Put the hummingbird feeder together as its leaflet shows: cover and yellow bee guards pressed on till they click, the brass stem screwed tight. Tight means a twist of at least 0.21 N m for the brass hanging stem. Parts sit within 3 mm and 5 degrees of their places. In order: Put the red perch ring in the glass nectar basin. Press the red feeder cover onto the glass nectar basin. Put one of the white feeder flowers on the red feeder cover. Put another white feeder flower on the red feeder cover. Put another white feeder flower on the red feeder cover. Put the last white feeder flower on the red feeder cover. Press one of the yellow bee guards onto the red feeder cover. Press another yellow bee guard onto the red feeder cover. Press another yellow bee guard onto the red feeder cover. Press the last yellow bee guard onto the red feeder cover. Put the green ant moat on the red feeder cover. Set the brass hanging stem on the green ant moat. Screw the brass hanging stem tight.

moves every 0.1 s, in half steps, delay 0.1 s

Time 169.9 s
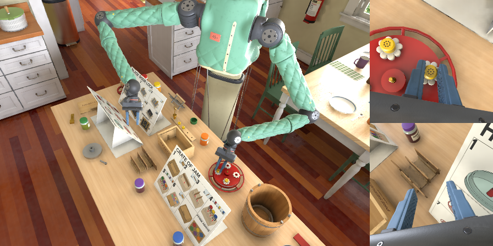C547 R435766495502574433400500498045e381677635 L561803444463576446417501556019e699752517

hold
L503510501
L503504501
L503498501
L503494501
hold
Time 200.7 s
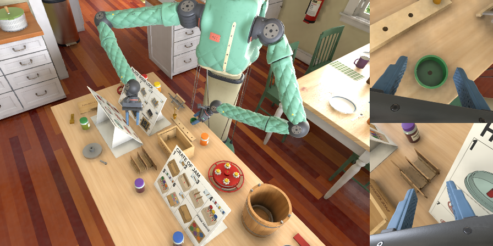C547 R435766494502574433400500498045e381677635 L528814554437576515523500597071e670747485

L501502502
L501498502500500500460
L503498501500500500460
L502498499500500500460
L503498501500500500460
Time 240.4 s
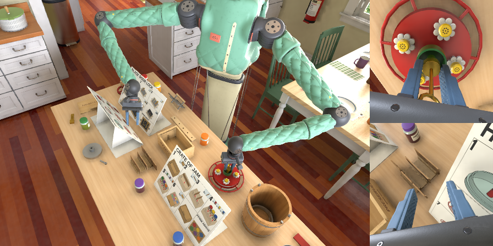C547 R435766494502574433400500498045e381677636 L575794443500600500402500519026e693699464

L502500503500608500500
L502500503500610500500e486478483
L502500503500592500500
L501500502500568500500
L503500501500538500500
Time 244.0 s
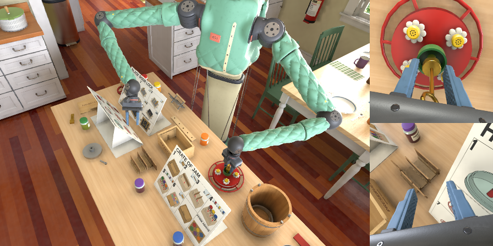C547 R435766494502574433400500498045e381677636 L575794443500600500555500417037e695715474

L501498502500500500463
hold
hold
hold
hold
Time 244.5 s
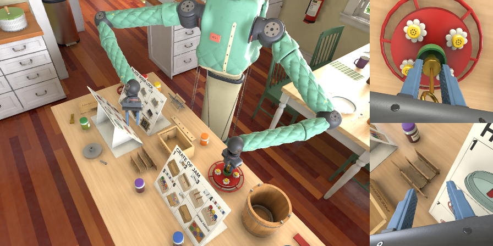C547 R435766494502574433400500498045e381677636 L574794443500600500556500417026e695715474

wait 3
L504500502500516500500e495494492
L504502502500532500500
L504502502500546500500
L503502501500558500500
L503502501500578500500
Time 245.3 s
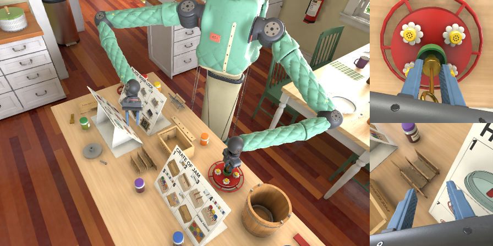C547 R435766495502574433400500498045e381677636 L574794443500600500532500405026e695713472

L503502501500598500500
L503502501500606500500e491476479
L503502501500608500500
L503502501500606500500
L503502501500606500500
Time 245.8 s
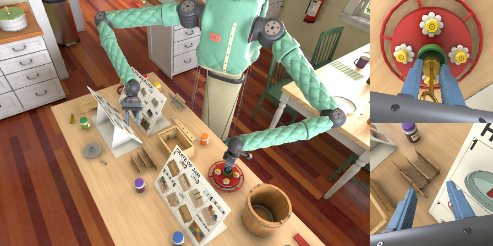C547 R435766494502574433400500498045e381677635 L574794443500600500445500417026e694706468

L503502501500610500500
L503502501500610500500e487476480
L502502499498610501500
L502500499498604501500
L502500499498580501500
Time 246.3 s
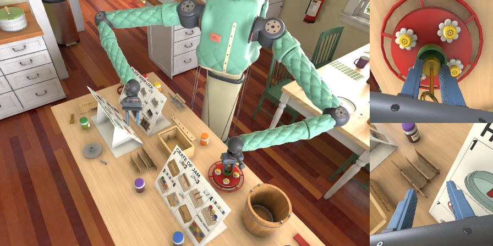C547 R435766494502574433400500498045e381677635 L575794443500600500400500501026e693700465

L502500499498552501500
L502500499498540501500
L502500499500536500500
L502500499500536500500
L502500499498540501500
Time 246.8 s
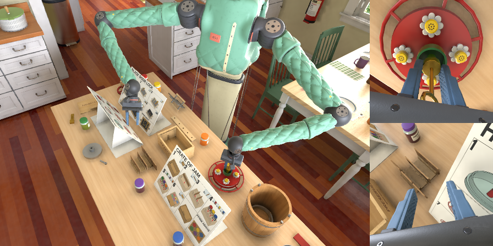C547 R435766494502574433400500498045e381677636 L575794443500600501411500546026e692698463

L502500499498566501500e487486487
L502500499498590501500
L500500500498584501500
L500500500498566501500
L500500500500538500500
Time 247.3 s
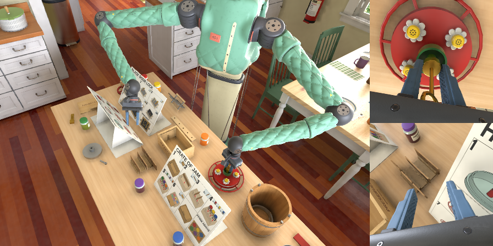C547 R435766494502574433400500498045e381677635 L575794443500600500456500590026e691693461

hold
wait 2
L500498500
L500494500498500501511
hold
hold
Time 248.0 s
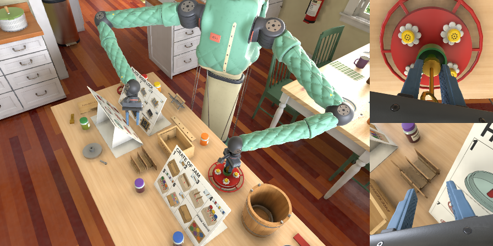C547 R435766494502574433400500498045e381677636 L575794443500600500466500594032e691693461

hold
L504496502500498500500
L504490502500486500500
L503484501500470500500
L501486502500454500500
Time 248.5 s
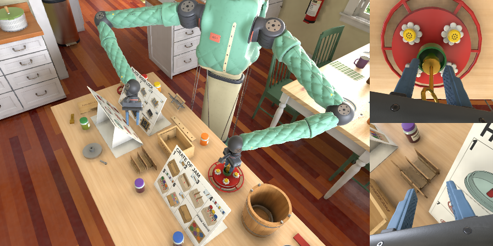C547 R435766495502574433400500498045e381677636 L575792443500600500456500590037e692693461

L501494502500440500500
L501498502501420502500e495516503
L503498501498400501500
L503498501500392500500
L501500502500390500500
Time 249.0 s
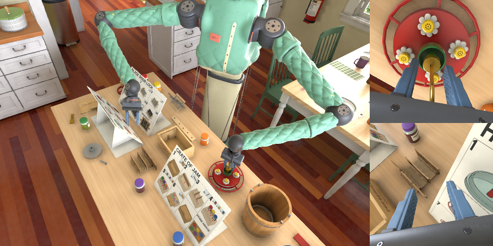C547 R435766494502574433400500498045e381677636 L575792443500600500405500532037e693697464

L501498502500390500500
L503498501500388500500e495524508
L503498501500390500500
L501498502500388500500
L502500503500388500500
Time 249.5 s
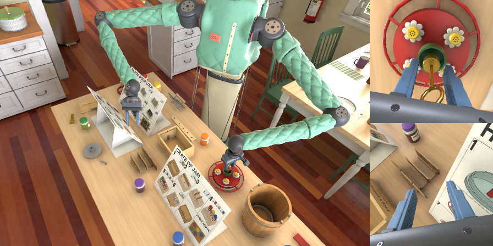C547 R435766494502574433400500498045e381677636 L575792443500600500425500434037e694704467

L503498501500390500500e497524509
L503498501498390501500
L503498501500388500500
L501498502500392500500
L501498502500392500500
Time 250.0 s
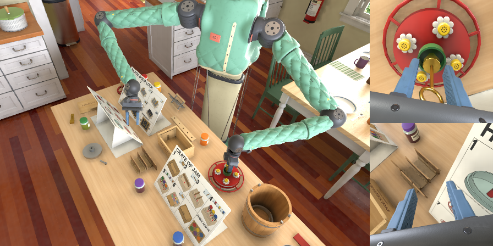C547 R435766494502574433400500498045e381677636 L574792443500600500518500402037e695710471

L503498501500388500500e493528512
L503498501500394500500
L501498502500412500500
L501500502500434500500
L501498502500462500500
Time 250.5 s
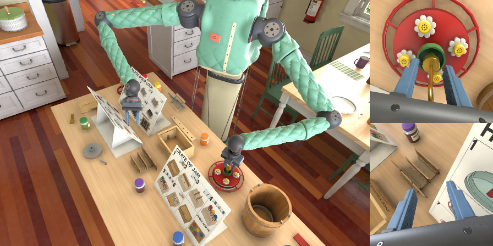C547 R435766494502574433400500498045e381677636 L575792443500600500587500451037e695717475

L503498501
hold
L503498501498500501463
hold
hold
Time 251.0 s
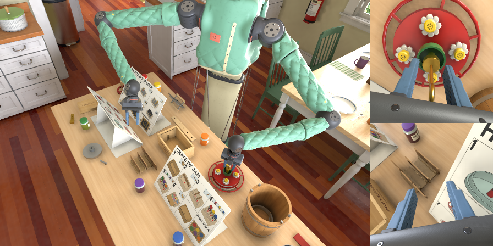C547 R435766494502574433400500498045e381677636 L575792443500600500590500456027e696717476

hold
hold
hold
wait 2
L504502502500516500500
L504504502500532500500
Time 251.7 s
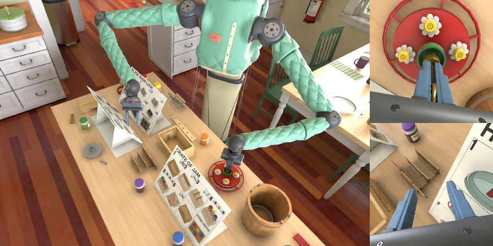C547 R435766494502574433400500498045e381677636 L574792443500600500588500452004e696717476

L503504501500546500500
L503504501500560500500e491484482
L503504501500582500500
L504504502500596500500
L504504502500582500500
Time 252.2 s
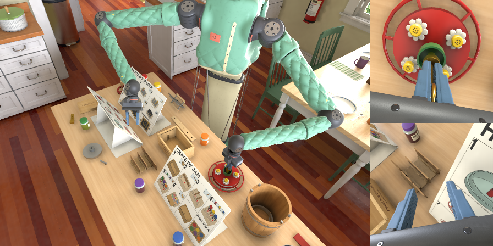C547 R435766495502574433400500498045e381677635 L574792443499600500543500410004e695712472

L503498501500496500500
hold
hold
hold
hold
hold
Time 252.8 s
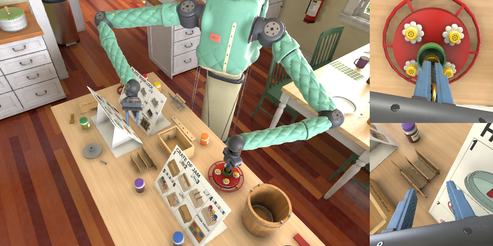C547 R435766494502574433400500498045e381677636 L574792443499600500544500410004e696712473

L503502501
L503510501
L503514501500506500500
L503514501500516500500
L503512501500522500500
L503510501500524500500
L503510501500524500500
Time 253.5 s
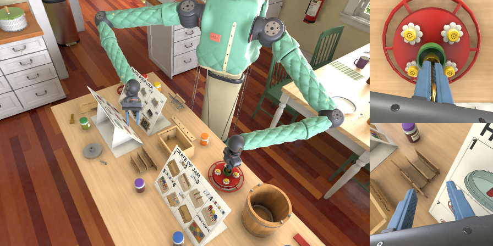C547 R435766495502574433400500498045e381677635 L574792443499600500534500406004e695712472

L503508501500524500500
L503508501500518500500
L503508501500510500500
hold
hold
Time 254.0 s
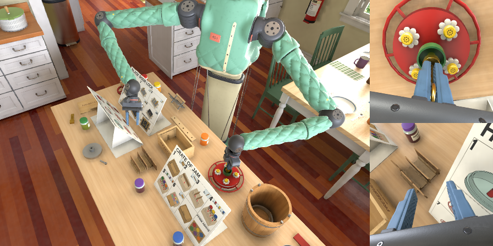C547 R435766495502574433400500498045e381677635 L574792443499600500521500402004e695711472

hold
L503498501500500500536
hold
hold
hold
hold
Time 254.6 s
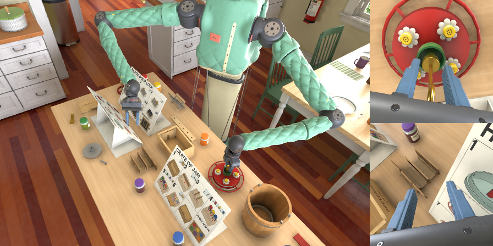C547 R435766494502574433400500498045e381677636 L574792443499600500521500402040e695711472

hold
L501494502
L501484502500502500500
L503466501
L503440501
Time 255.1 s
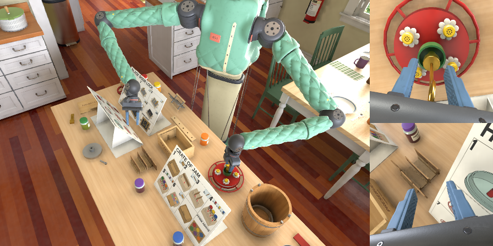C547 R435766494502574433400500498045e381677636 L575788443500600500520500402040e696710471

L501416502
L501402502
L510404508501504497500
L536432519501512487500
L560460530503520479500
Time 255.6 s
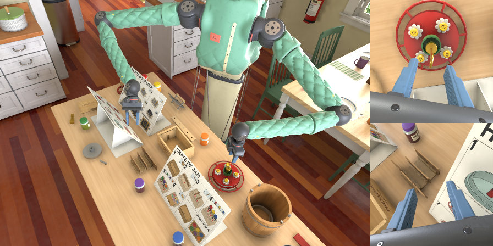C547 R435766494502574433400500498045e381677636 L578766444503600500516499401040e700701470

L569478534504526476500
L571486533502530477500
L568490532501532480500e520474506
L570492531501532480500e524472508
L569492529499532479500
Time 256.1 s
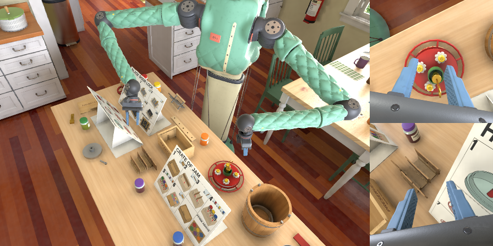C547 R435765494502574433400500498045e381677636 L596763453523597497488500401040e708693472

L567494530495530482500
L567494530496532483500
L569494529496532483500
L571494528494532483500
L569494529492530484500
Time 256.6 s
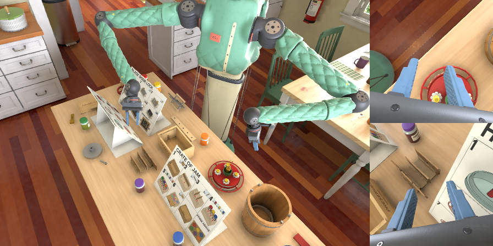C547 R435766494502574433400500498045e381677636 L614761460535592484459500409040e718686480

L563494528493526485500
L558494524493524485500
L542496518493516490500
L528498513496510493500
L513498506
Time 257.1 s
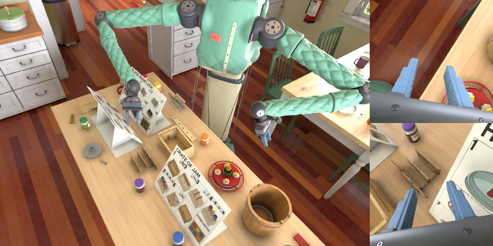C547 R435765495502574433400500498045e381677635 L627760466541587472443500418040e726681487

hold
hold
hold
hold
hold
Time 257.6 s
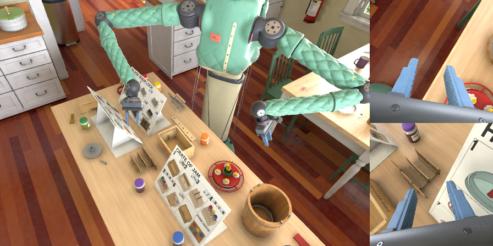C547 R435766494502574433400500498045e381677635 L627760466541587471443500418040e727680487

hold
hold
hold
hold
hold
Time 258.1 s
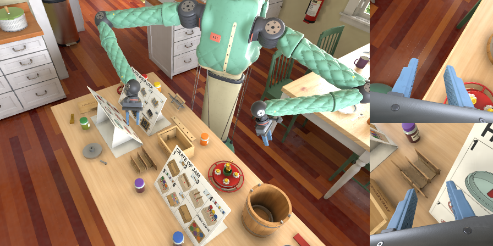C547 R435766494502574433400500498045e381677635 L627760466541587471443500418040e727680487

done
